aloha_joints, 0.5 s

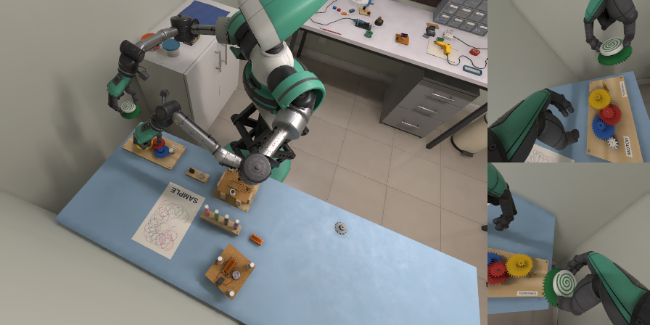R joints 85 43 -66 93 -118 74 -148, 616 -150 989, 0 0 -100, 97 26 0, 48, tips 15 16 124, 24 79 125, 7 79 125, -10 43 56, -22 42 51. L joints 83 35 -68 100 54 -77 43, 577 54 971, 0 -1 -100, -95 30 -1, 33, tips 15 -23 124, 24 -71 125, 6 -71 125, -10 -40 66, -21 -39 59. Torso joints 226. Base. Camera 513 625 1721, -26 -41 -87, -90 43 7
[1.454, 0.609, -1.187, 1.741, 0.949, -1.347, 0.758, 0.34, 0.015, -0.023, 0.124, 0.024, -0.071, 0.125, 0.006, -0.071, 0.125, -0.010, -0.040, 0.066, -0.021, -0.039, 0.059, 1.490, 0.757, -1.152, 1.625, -2.062, 1.285, -2.591, 0.50, 0.015, 0.016, 0.124, 0.024, 0.079, 0.125, 0.007, 0.079, 0.125, -0.010, 0.043, 0.056, -0.022, 0.042, 0.051, 0.226, 0.000, 0.000, 0.000]

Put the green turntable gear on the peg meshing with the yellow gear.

[1.440, 0.765, -1.122, 1.859, 1.036, -1.374, 0.699, 0.34, 0.015, -0.023, 0.124, 0.024, -0.071, 0.125, 0.006, -0.071, 0.125, -0.010, -0.040, 0.066, -0.021, -0.039, 0.059, 1.452, 0.601, -1.227, 1.556, -2.177, 1.237, -2.484, 0.35, 0.017, 0.038, 0.120, 0.022, 0.069, 0.123, 0.007, 0.068, 0.123, -0.010, 0.043, 0.056, -0.022, 0.041, 0.051, 0.226, 0.000, 0.000, 0.000]
